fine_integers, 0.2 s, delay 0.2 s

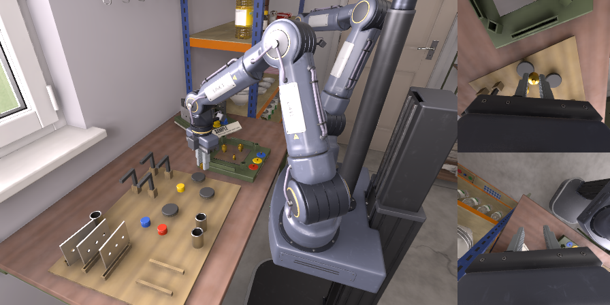R 191 -484 1114, 0 0 -100, -58 82 0, 40. L 421 24 952, 0 0 -100, -87 49 0, 22. Base. Camera 112 713 1482, 26 -80 -54, -95 -31 2
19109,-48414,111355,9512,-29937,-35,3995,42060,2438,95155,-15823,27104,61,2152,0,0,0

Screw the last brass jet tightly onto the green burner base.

19095,-48440,111326,9513,-29942,-47,3995,38113,-6736,95406,-18927,25060,-6,0,5,1,-2
